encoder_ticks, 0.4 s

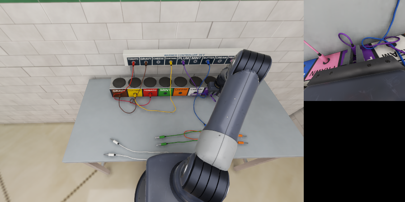R joints 28 68 62 8 42 -35, 600 -260 821, 18 2 -98, -2 100 1, 12. Torso joints 557. Base. Head 0 55. Camera 10 152 1572, 58 0 -82, 0 -100 0
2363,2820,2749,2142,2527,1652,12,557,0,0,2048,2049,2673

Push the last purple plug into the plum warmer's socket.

2365,2811,2767,2152,2501,1641,28,557,1,0,2049,2049,2673
